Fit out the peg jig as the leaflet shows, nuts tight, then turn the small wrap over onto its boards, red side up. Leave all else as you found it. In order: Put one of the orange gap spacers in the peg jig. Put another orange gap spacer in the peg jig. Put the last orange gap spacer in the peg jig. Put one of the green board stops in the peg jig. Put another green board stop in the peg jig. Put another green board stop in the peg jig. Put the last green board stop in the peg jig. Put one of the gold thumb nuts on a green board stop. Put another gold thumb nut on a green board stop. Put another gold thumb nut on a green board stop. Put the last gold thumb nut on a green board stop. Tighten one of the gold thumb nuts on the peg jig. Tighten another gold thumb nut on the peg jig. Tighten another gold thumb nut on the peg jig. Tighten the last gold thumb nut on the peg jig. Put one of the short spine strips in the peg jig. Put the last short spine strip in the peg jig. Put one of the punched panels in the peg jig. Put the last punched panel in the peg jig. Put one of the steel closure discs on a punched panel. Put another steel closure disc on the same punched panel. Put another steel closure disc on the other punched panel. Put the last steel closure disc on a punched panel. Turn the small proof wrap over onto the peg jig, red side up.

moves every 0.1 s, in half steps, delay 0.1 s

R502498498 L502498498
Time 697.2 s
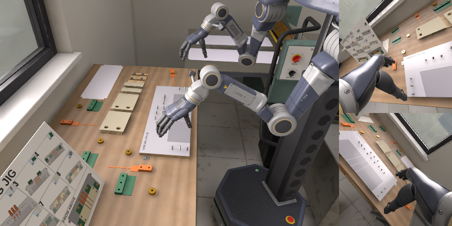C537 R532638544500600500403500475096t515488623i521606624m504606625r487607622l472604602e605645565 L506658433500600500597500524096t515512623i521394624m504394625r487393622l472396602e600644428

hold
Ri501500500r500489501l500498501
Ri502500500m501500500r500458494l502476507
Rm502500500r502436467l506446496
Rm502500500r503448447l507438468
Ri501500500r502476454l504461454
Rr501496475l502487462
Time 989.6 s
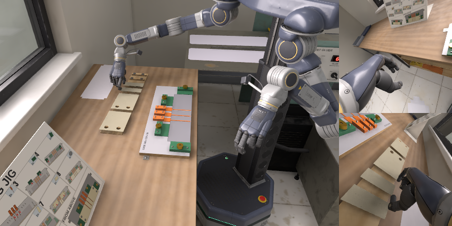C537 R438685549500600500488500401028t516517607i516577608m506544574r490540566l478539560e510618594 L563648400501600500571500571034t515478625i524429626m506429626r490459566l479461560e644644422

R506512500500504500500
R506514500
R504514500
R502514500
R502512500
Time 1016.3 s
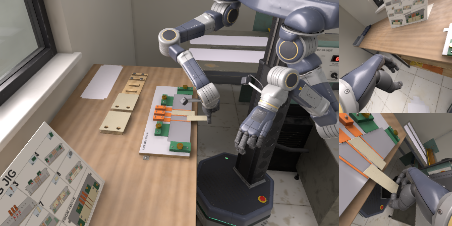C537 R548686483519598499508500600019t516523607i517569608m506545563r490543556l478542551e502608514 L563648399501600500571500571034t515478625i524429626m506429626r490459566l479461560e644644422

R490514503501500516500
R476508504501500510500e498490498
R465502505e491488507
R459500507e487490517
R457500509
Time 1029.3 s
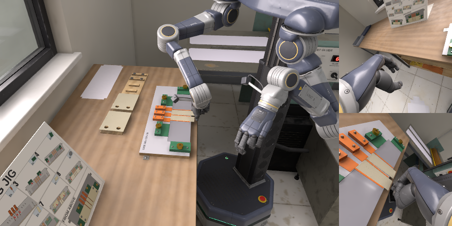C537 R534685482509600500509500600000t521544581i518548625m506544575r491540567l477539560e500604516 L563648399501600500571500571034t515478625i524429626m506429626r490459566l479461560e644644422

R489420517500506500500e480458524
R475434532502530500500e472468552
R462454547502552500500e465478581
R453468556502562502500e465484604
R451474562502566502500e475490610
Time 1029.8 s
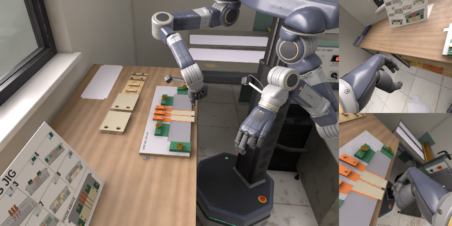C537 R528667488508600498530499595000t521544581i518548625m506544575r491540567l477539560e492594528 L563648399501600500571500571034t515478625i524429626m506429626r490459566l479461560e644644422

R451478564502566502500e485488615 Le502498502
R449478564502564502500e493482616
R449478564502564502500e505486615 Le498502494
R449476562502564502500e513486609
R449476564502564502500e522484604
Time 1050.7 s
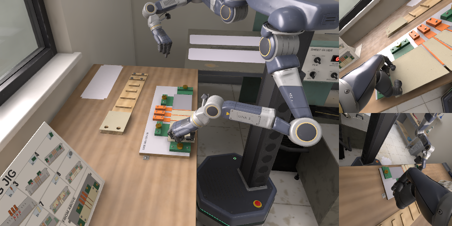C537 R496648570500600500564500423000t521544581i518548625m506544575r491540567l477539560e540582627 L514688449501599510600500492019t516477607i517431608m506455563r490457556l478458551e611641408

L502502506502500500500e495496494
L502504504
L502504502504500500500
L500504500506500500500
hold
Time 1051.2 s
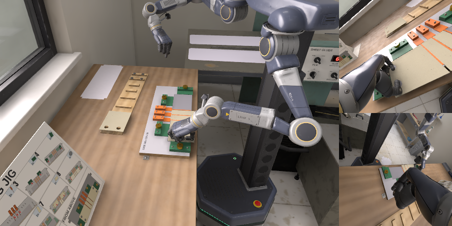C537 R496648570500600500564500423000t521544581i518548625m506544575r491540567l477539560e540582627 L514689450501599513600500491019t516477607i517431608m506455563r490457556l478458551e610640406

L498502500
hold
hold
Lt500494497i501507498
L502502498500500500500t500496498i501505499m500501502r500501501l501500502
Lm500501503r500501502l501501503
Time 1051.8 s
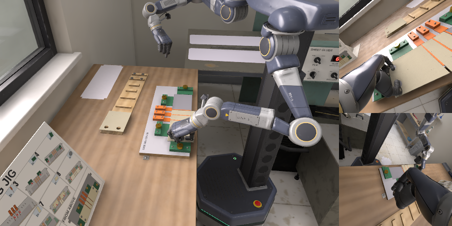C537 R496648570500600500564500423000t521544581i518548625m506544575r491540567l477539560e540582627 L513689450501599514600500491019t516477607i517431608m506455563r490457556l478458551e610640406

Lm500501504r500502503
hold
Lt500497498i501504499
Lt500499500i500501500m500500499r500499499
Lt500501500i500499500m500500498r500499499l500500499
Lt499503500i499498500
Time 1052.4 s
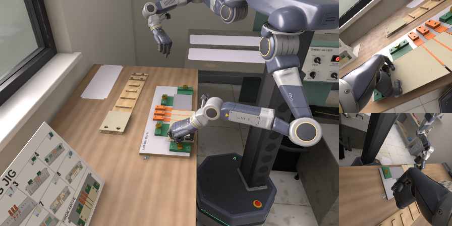C537 R496648570500600500564500423000t521544581i518548625m506544575r491540567l477539560e540582627 L513689450501599514600500491018t517477607i517431608m506456567r490459559l478459554e610640406

Lt499504501i499496500r500500499
Lt499505500i499495500
hold
Lt500504500i500497500
L502500500
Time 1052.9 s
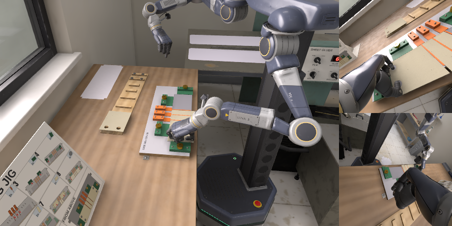C537 R496648570500600500564500423000t521544581i518548625m506544575r491540567l477539560e540582627 L513689450501599514600500491024t516481606i516427608m506456565r490458558l478459553e610640406

L502490500t501502501
L502482500
L502478500t501499500m500500503r500500502l500500502
L502478500t500498500m500500506r500500503
Li500501500m500500506r500501504l501502503
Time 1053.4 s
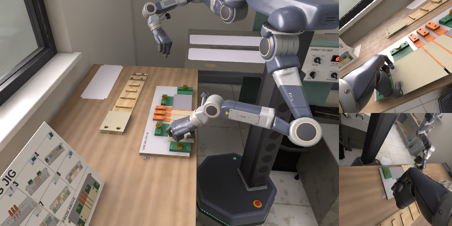C537 R496648570500600500564500423000t521544581i518548625m506544575r491540567l477539560e540582627 L514686450501599514600500491027t517483607i517425608m506456565r490458558l478459553e610639405

L502496500m500500506r500500504l501502503
L502498500r500500502l501501503
Lr500500502
Lm500500501r500500502l500500502
hold
L502496500i500499500r500500502l500500502
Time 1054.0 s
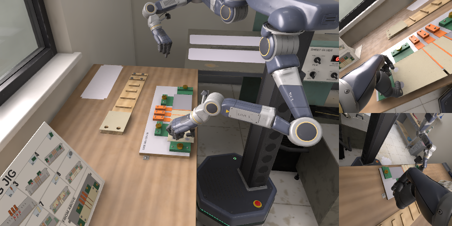C537 R496648570500600500564500423000t521544581i518548625m506544575r491540567l477539560e540582627 L513685450501599514600500491025t516481607i517426608m506456574r490459564l479461558e609639405

L502480500r500501501
L500460500
L490438501r500501501
L474428504498500500500
L445450512496502500500
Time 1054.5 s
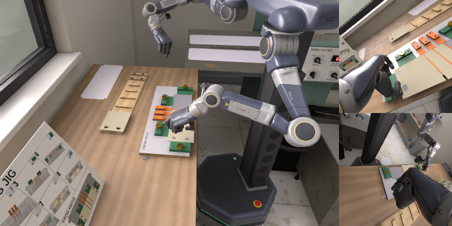C537 R496648570500600500564500423000t521544581i518548625m506544575r491540567l477539560e540582627 L510672451501599513600500491025t516481607i517425608m506457574r490460566l479461560e603638402

L416478519496502500500e388496493
L404494524494502502500e384488498
L402498524494502502500e389484507
L402498524496502502500e397480514
L404498522496502504500e402476520
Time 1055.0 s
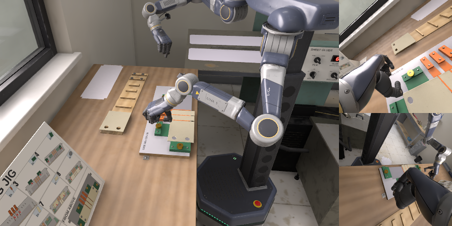C537 R496648570500600500564500423000t521544581i518548625m506544575r491540567l477539560e540582627 L487669456502600509599499489025t516481607i517425608m506457574r490460566l479461560e577635402

L402500520494500503500e408472525
L402500520494500503500e409468533
L402500520494502503500e415466539
L402500520494502503500e418464545
L402502520494502503500
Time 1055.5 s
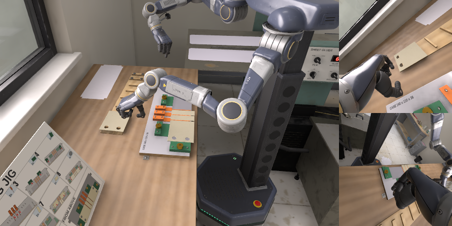C537 R496648570500600500564500423000t521544581i518548625m506544575r491540567l477539560e540581627 L457669463502600503599499487025t516481607i517425608m506457574r490460566l479461560e546625413

L404508518494502503500
L423530514
L445550508498500504500
L472554500
L495546494
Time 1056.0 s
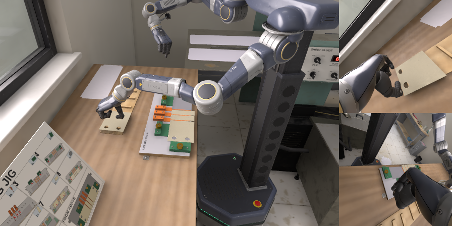C537 R496648571500600500564500423000t521544581i518548625m506544575r491540567l477539560e540581627 L438677468501600501599499486025t516481607i517425608m506457574r490460566l479461560e534621426

L503532492
L502518494
L502512496
L502512496
hold
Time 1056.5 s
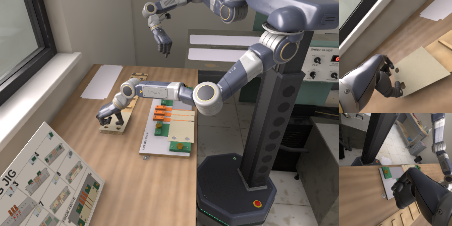C537 R496648571500600500564500423000t521544581i518548625m506544575r491540567l477539560e540581627 L438684467500600500599500486025t516481607i517425608m506457574r490460566l479461560e534624429

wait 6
L504498498
hold
hold
hold
L506506498500500498500
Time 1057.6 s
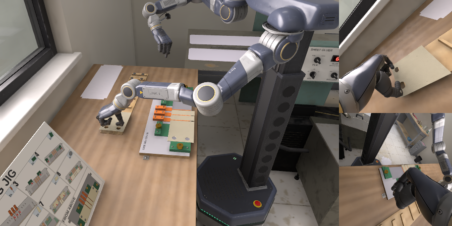C537 R496648571500600500564500423000t521544581i518548625m506544575r491540567l477539560e540581627 L438685467500600500599500486025t516481607i517425608m506457574r490460566l479461560e535624429

L508514501498500496500e494494505
L506516500
L502512500
L504514498
L504512498
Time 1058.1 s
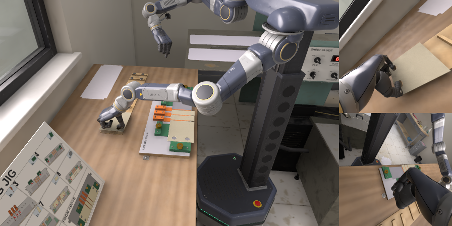C537 R496648571500600500564500423000t521544581i518548625m506544575r491540567l477539560e540582627 L439689467502600499599498486025t516481607i517425608m506457574r490460566l479461560e534624430

L504508498
hold
hold
Lt500501500
hold
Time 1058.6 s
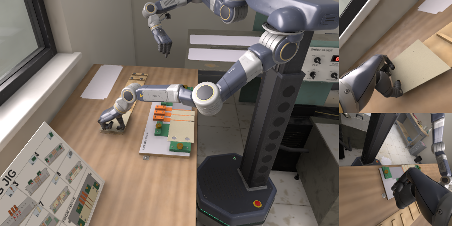C537 R496648571500600500564500423000t521544581i518548625m506544575r491540567l477539560e540582627 L439690467502600499599498486025t516481607i517425608m506457574r490460566l479461560e534625431

Lt500498500i500503500
Lt501496500i501505500
hold
L502500498t501497500i501505500
Li499500500
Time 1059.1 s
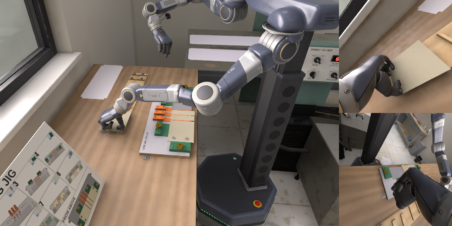C537 R496648571500600500564500423000t521544581i518548625m506544575r491540567l477539560e540582627 L439690467502600499599498486020t517478606i517428608m506457574r490460566l479461560e534625431

Lt500499500
Lt500501500i500502500
Lt500499499i501505498m500500498r500500498l500500498
Lt500498499m500500497r500500497l501500497
L502494498t500496499i501505499m500500497
L504486500m500500497r500500497l501499497
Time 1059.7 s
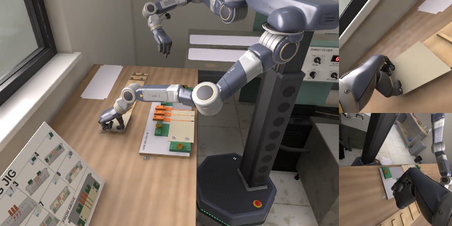C537 R496648571500600500564500423000t521544581i518548625m506544575r491540567l477539560e540582627 L439690467502600499599498486019t517477606i517431607m506456572r490460565l479461558e534625431

L503486510m500500497r500500497
L504492520502500502500t500496499m500500497l500500498
L506496529i500505498m500500497r500500497l500500498
L508498527500500502500
L507500519m500500497r500500497l500499498
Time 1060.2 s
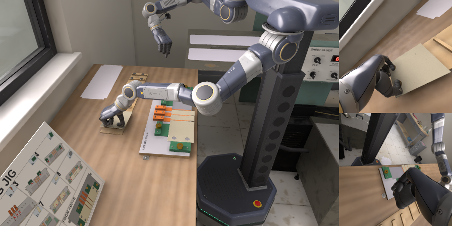C537 R496648571500600500564500423000t521544581i518548625m506544575r491540567l477539560e540582627 L439688471501600500599499486018t517477607i517431608m506456568r490460561l479461555e534625431

hold
L502504498
L502510498m500499498r499499498l500499498
hold
L502502498
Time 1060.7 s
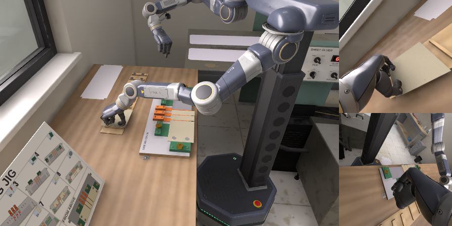C537 R496648571500600500564500423000t521544581i518548625m506544575r491540567l477539560e540582627 L440689474501600500599499486018t517477607i517431608m506456565r490460558l479459552e534625432

Li501504499r500498500
hold
Lt500498499m500500501r500499501l500500501
L502498498t500499500i500502500r500501500
Lt500501500i499500500m500500499l500500499
L502496498t499502500i499498500m500500499l500500499
Lt499504500i499496500
Lt499504500i499496500
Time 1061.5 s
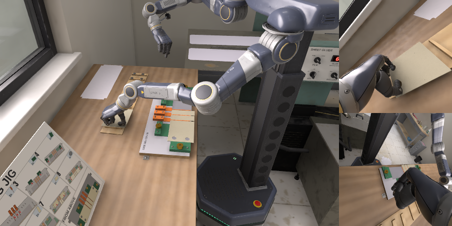C537 R496648571500600500564500423000t521544581i518548625m506544575r491540567l477539560e540582627 L439690474501600500599499486020t517477606i517430608m506455563r490459557l478459551e534625433

Lt500502500i500497500m500501505r500501504l500500503
Li500498499m500500506l501501503
Lm500500506l501502506
Lm500500506r500500505l501501504
L504502500m500501505l500500503
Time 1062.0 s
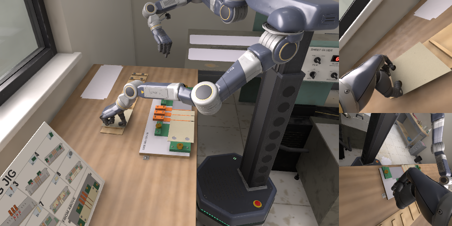C537 R496648571500600500564500423000t521544581i518548625m506544575r491540567l477539560e540582627 L439689474500600500599500486025t516481606i516426607m506456569r490460560l478460554e534625432

L504504500r500500504l500500502
L502504498m500500502l500500502
L502506498
Lr500500501
L502506498
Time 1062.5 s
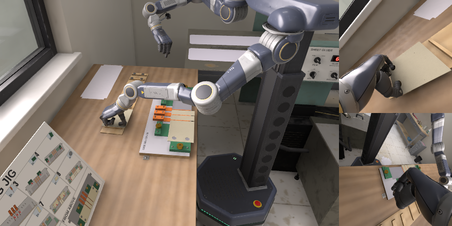C537 R496648571500600500564500423000t521544581i518548625m506544575r491540567l477539560e540582627 L439690474500600500599500486024t516480606i516425607m506456574r490460565l478460559e534625433

Lt501501500l501501501
hold
L504506498t501499501i500502501
Lt501496501i501504501
hold
Li501505500
Li500505500
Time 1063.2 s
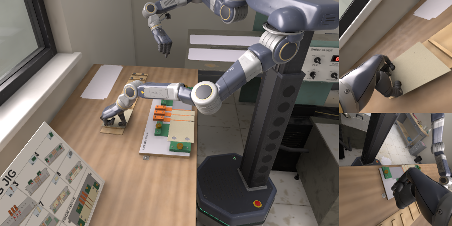C537 R496648571500600500564500423000t521544581i518548625m506544575r491540567l477539560e540582627 L440690474501600500599499486021t516479606i517429608m506456574r490460566l479461560e534625433

Lt501497500i499500500
Lt500500499i500501499
Lt500497499i500504498m500500499r500500499l500499499
Li501505498m500500497r500500497l500500498
L504502498l500500497
L504500498m500500497r500500497l500500497
L502492498m500500497r500499498
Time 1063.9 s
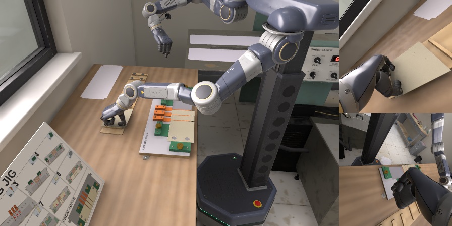C537 R496648571500600500564500423000t521544581i518548625m506544575r491540567l477539560e540582627 L440690474501600500599499486019t516477606i517431607m506456572r490460564l479461558e534626433

L502482496r500499498l500499498
L502474496
L504474498
L504476500
L502478500e494486496
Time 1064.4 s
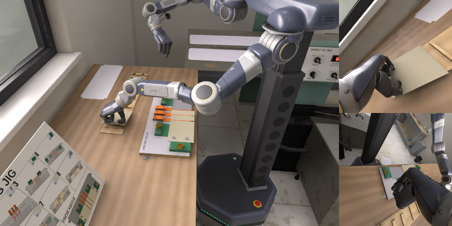C537 R496648571500600500564500423000t521544581i518548625m506544575r491540567l477539560e540582627 L440686474500600500599500486018t517477607i517431607m506456569r490459561l479460555e534625431

L500486498
L502492498
hold
hold
hold
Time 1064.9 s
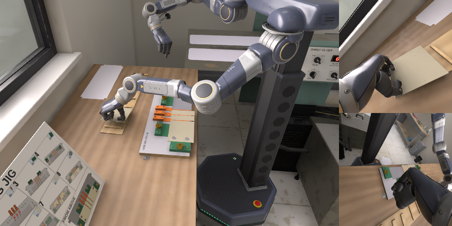C537 R496648571500600500564500423000t521544581i518548625m506544575r491540567l477539560e540582627 L439683474500600500599500486018t517477607i517431607m506456569r490459561l479460555e533623430

L502478498
L504456500
L514442505500510500500
L525438514500524500500
L542458526502542500500
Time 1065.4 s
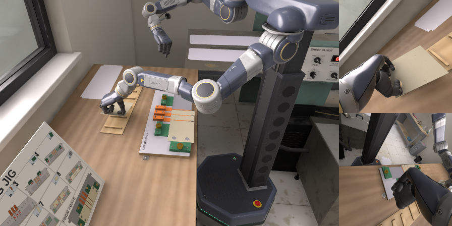C537 R496648571500600500564500423000t521544581i518548625m506544575r491540567l477539560e540582627 L441673475500600499598500481018t517477607i517431607m506456569r490459561l479460555e533621428

L555484537502558500500e516504477
L561498541500564500500e513506483
L563500543500566498500e511508493
L565502543500568498500e506510500
L563500543502568498500e502508506
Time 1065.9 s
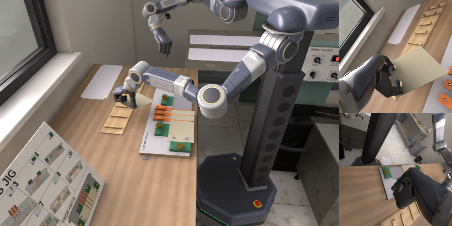C537 R496648570500600500564500423000t521544581i518548625m506544575r491540567l477539560e540581627 L456669486500600499572499431018t517477607i517431607m506456569r490459561l479460555e537621422

L563500541502566498500e497508512
L565498543502566500500e491504517
L565500543500568500500e486500523
L563500543500568498500e482496529
L563500543500566498500e479494532
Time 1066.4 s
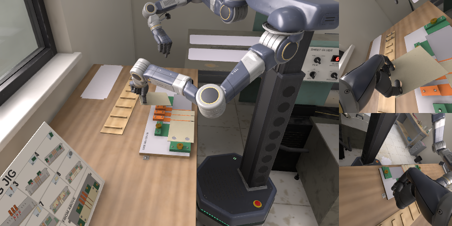C537 R496648570500600500564500423000t521544581i518548625m506544575r491540567l477539560e540581627 L473669498499600499515500401018t517477607i517431607m506456569r490459561l479460555e536623425

L563500541500566498500e479492536
L563498541500566498500e476490542
L563498541500566498500e476490546
L563498541500566500500e476488550
L563500541500566500500e477488554
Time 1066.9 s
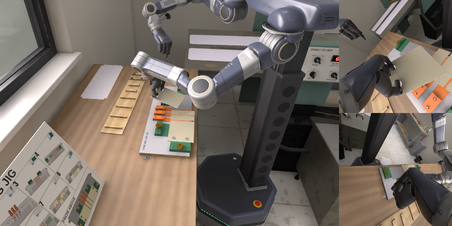C537 R496648571500600500564500423000t521544581i518548625m506544575r491540567l477539560e540581627 L492669511500600500447500415018t517477607i517431607m506456569r490459561l479460555e529620437

L563500541500566498500t499497498i500504499e479486560
L563498541500566498500e481486565
L563498543500564500500e484486567
L563500541500564500500e486486569
L559500539500566500500
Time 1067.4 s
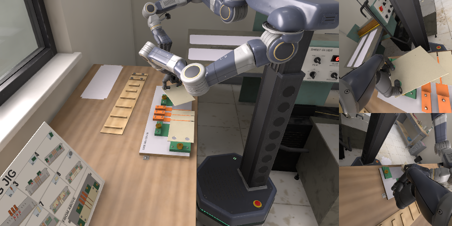C537 R496648571500600500564500423000t521544581i518548625m506544575r491540567l477539560e540581627 L507669522500600500409500458018t516477607i517431608m506456569r490459561l479460555e525618451

L555504537500564500500
L550514532500556500500
L542524526500544500500
L529532514498524500500
L516534505
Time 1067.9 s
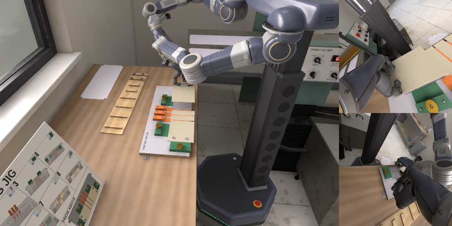C537 R496648571500600500564500423000t521544581i518548625m506544575r491540567l477539560e540581627 L521675532500600499400500509018t516477607i517431608m506456569r490459561l479460555e526617470

L506522500
L502506500502500500500
hold
hold
L504510502494500502500
